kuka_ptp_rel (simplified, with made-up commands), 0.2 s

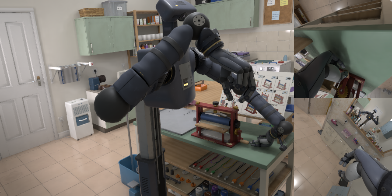R joints 58 79 -19 129 84 -99 42, 409 -344 513, 0 0 -100, 100 -1 0, 15, tips 15 32 124, 24 62 125, 6 62 125, -10 40 66, -22 39 59. L joints 48 35 -86 55 65 -101 52, 358 371 30, -95 0 -32, -24 -66 71, 4, tips 15 -33 125, 16 -61 126, 6 -43 74, -10 -41 66, -22 -39 59. Torso joints 907. Base. Camera 545 -1004 701, -52 81 -26, 85 52 -8

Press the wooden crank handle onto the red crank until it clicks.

R: PTP_REL {A1 0.05, A2 0.07, A3 0.07, A4 0.18, A5 0.11, A6 -0.05, A7 0.14}
R: GRIP(15.6)
L: PTP_REL {A1 1.47, A2 -0.47, A3 0.70, A4 0.49, A5 -1.02, A6 0.79, A7 -0.28}
L: GRIP(14.6)
L: SET_thumb({thumb_x 0.0, thumb_y 10.4, thumb_z 0.0})
L: SET_index({index_x -0.8, index_y -10.8, index_z 0.3})
SET_base({forward 0.1, left 0.0, turn_left -0.05})
